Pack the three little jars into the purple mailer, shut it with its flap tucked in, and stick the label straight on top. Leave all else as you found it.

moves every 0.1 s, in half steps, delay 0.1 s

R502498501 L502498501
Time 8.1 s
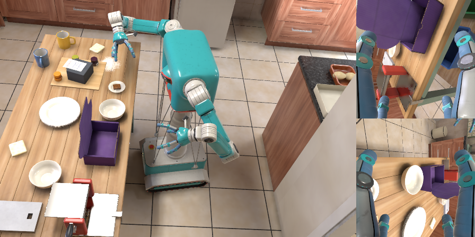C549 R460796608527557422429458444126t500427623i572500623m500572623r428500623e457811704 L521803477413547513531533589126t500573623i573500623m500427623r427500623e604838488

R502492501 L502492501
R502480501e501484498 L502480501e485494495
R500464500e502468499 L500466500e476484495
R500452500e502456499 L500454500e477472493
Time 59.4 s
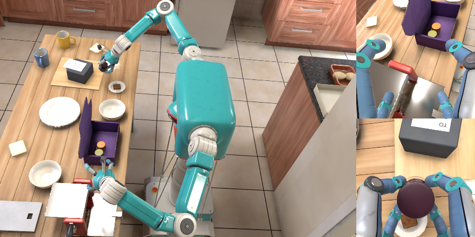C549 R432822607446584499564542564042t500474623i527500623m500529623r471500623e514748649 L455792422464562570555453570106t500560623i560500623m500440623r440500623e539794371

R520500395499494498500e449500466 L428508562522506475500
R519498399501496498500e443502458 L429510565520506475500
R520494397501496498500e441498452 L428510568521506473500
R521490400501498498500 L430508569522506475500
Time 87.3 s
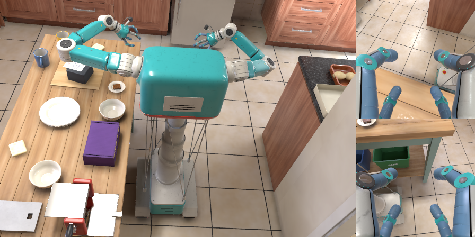C549 R567804657424565508553554566069t500458623i541500623m500541623r458500623e663803619 L473803657572564525566446448069t500542623i541500623m500459623r458500623e394774583

hold
hold
hold
hold
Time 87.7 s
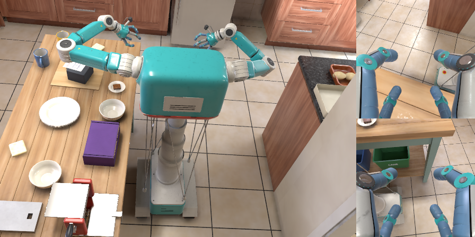C549 R567804657424565508553554566069t500458623i541500623m500541623r458500623e663803618 L473803656572564525566446447069t500542623i541500623m500459623r458500623e394774582

L467500486491490495500t500496500i496500500m500504500r504500500 B500500500
L433502472479480492500t500488500i488500500m500512500r512500500
L420502468476476491500t500488500i488500500r512500500
L419502470476474491500t500488500i488500500m500512500r512500500
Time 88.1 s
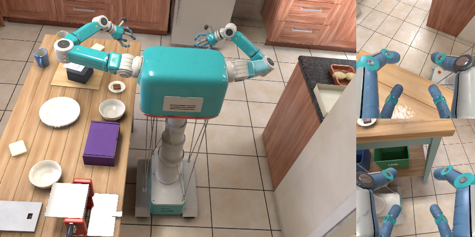C549 R567804657424565508553554566069t500458623i541500623m500541623r458500623e663803619 L463804653572564526568439460055t500534623i535500623m500466623r465500623e393771576

L421504471476474491500t500497499i496500499m500503499r504500499
L422504469474476490500t500489496i484500494m500515495r516500494
L422504469476478491500t500496500i495500500m500504500r505500500
L421504471476478491500e537388494
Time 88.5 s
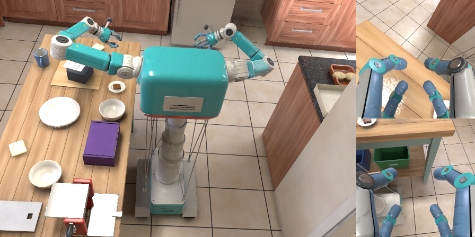C549 R567804657424565508553554566069t500458623i541500623m500541623r458500623e663803618 L446805647572564527569429486032t500523621i522500621m500478621r478500621e393756564

L425504472475476493500t500499500i498500500m500502500r502500500e534416504
L423502471476474491500t500488495i482500492m500517493r518500492e523452500
L422504469476474491500t500498499i496500499m500503499r504500499e513474498
L422506469476476491500t500494498i492500497m500508497r508500497e506488500
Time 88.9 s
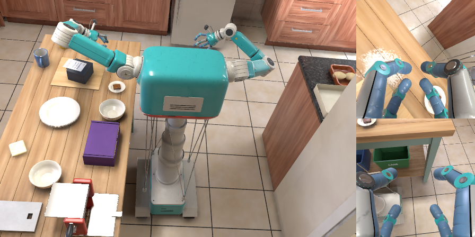C549 R567804657424565508553554566069t500458623i541500623m500541623r458500623e663803618 L429807641571564528564424512017t500516620i513500619m500486619r486500619e400737563

L422506469476476491500t500507504i511500505m500491505r490500505e501498502
L422508469474476490500t500506503m500492504r491500504e498506501
L422508469474476490500e493512502
L424510469476476491500i504500501
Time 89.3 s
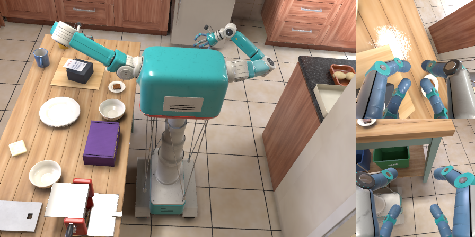C549 R567804657424565508553554566069t500458623i541500623m500541623r458500623e663803618 L411809635570565529554425538028t500522623i520500623m500480623r480500623e401736563

L423508471476474491500
L425508472476474491500
L423510471474476490500
L423510471474476490500
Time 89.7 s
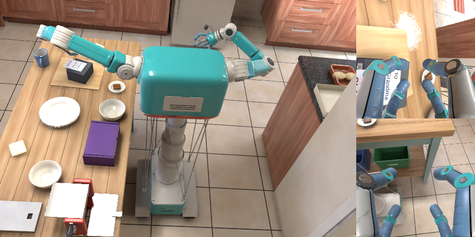C549 R567804657424565508553554566069t500458623i541500623m500541623r458500623e663803618 L394811629569566530539431561032t500523623i523500623m500478623r478500623e398741563

L421510471476476491500
L425508472478476491500
L431510473478476491500
L440508476479480494500
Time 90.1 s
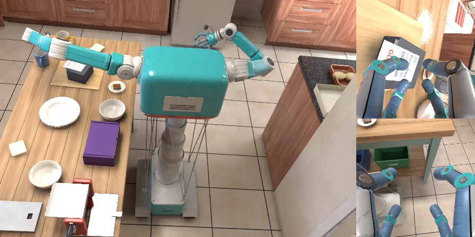C549 R567804657424565508553554566069t500458623i541500623m500541623r458500623e663803618 L377813623569566530522442578032t500523623i523500623m500478623r478500623e393756561

L465504485487488496500
hold
hold
hold
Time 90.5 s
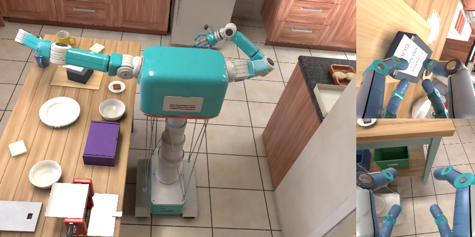C549 R567804657424565508553554566069t500458623i541500623m500541623r458500623e663803618 L371815621568567530515448584032t500523623i523500623m500478623r478500623e392765563

L492522491503500497500
L482546482504498495500
L479556479504498493500
L483552480504500493500
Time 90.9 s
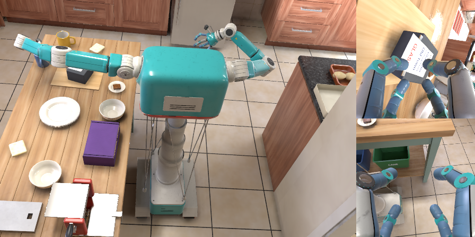C549 R567804657424565508553554566069t500458623i541500623m500541623r458500623e663803618 L368821619569565532513446583032t500523623i523500623m500478623r478500623e391770564

L500546492502500494500
L516538503
L525524507
L528512510502500501500
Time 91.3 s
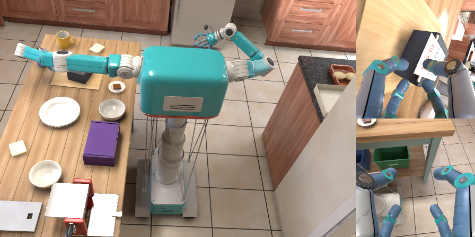C549 R567804657424565508553554566069t500458623i541500623m500541623r458500623e663803618 L369831618572562533510444582032t500523623i523500623m500478623r478500623e392779566

L528504512
L524500511
L515498506
hold
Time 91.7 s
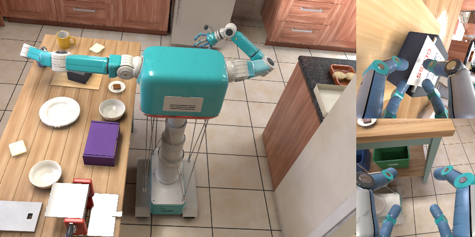C549 R567804657424565508553554566069t500458623i541500623m500541623r458500623e663803618 L375832620572562533511444582032t500523623i523500623m500478623r478500623e391775562

hold
hold
hold
Lt500496500i496500500m500504500r504500500
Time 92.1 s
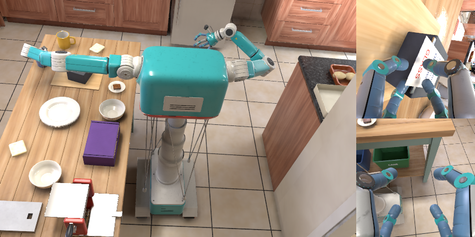C549 R567804657424565508553554566069t500458623i541500623m500541623r458500623e663803618 L375832621572562533510444582032t500523623i523500623m500478623r478500623e391775562

Lt500495500i495500500m500505500r505500500
Lt500495500i495500500m500505500r505500500
Lt500495500i495500500m500505500r505500500
Lt500495500i495500500m500505500r505500500
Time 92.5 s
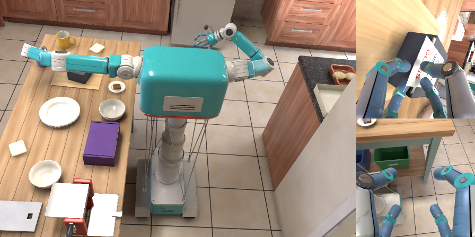C549 R567804657424565508553554566069t500458623i541500623m500541623r458500623e663803618 L375832621572562533510444582022t500518623i518500623m500482623r482500623e391775562

Lt500495500i495500500m500505500r506500500
Lt500495500i494500500m500505500r506500500
Lt500495500i494500500m500506500r506500500
Lt500495500i494500500m500506500r506500500
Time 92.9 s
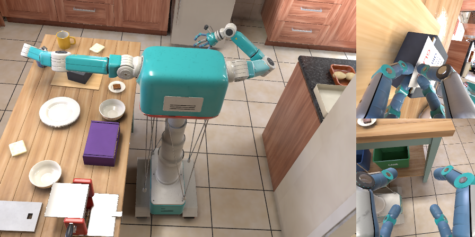C549 R567804657424565508553554566069t500458623i541500623m500541623r458500623e663803618 L375832621572562533510444582010t500511623i512500624m500488624r488500624e391775562

Lt500495499i494500499m500506499r502500499
Lt500497500i497500499m500503499r504500499
Lt500496497i491500495m500509495r510500495
Lt500492494i485500491m500514491r516500491
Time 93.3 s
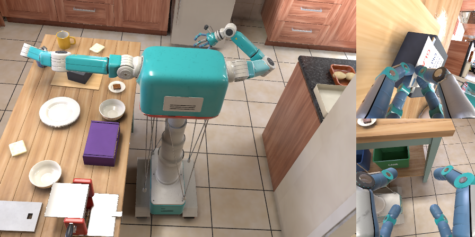C549 R567804657424565508553554566069t500458623i541500623m500541623r458500623e663803618 L375832621572561533510444582005t500508624i510500625m500490624r489500625e391775562

Lt500489492i481500488m500518488r520500487
L500498500t500490494m500517489r520500488
L502486499501500498500m500516490
L507470496502500494500i483500490
